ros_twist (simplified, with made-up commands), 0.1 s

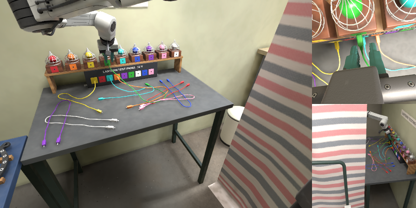R 901 80 998, 47 0 -88, 1 -100 0, 22. Base. Camera -33 187 1309, 76 -33 -56, -39 -92 1

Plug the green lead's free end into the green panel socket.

twist: {linear: {x: -0.151, y: -0.196, z: 0.039}, angular: {x: 0.01, y: 0.09, z: 0.32}}
gripper: {position: 0.022}
cmd_vel: {linear: {x: 0.000, y: 0.000}, angular: {z: 0.00}}
